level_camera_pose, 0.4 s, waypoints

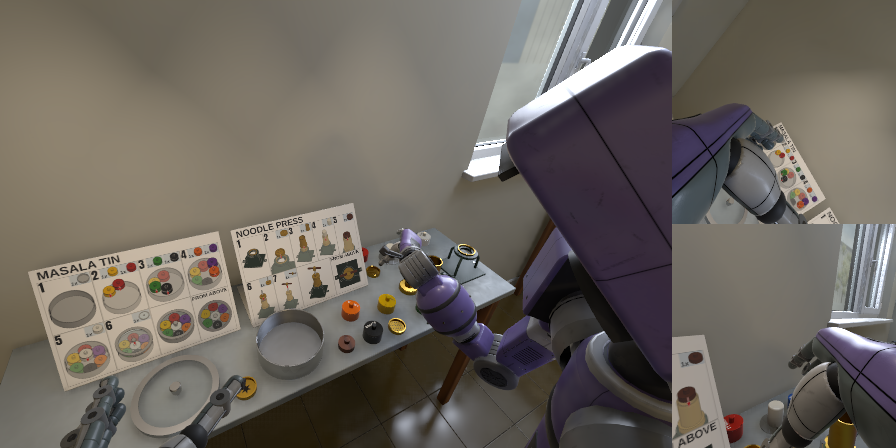R 201 555 737, -29 74 61, 50 -43 76, 72, tips 15 -12 123, 15 105 124, 6 43 75, -10 40 66. L -136 298 156, 0 18 98, 99 -10 2, 96, tips 15 12 123, 21 -106 124, 4 -106 125, -13 -107 122. Base. Camera 1631, 3 55 84, 100 -6 0
R550639434471574561550457576072t500500500i500500500m500500500r500500500 L466575289500518598599490502096t500500500i500500500m500500500r500500500 B500500500

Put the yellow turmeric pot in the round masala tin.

R544656414463589528559500580072i500500501m500501499 L466574289
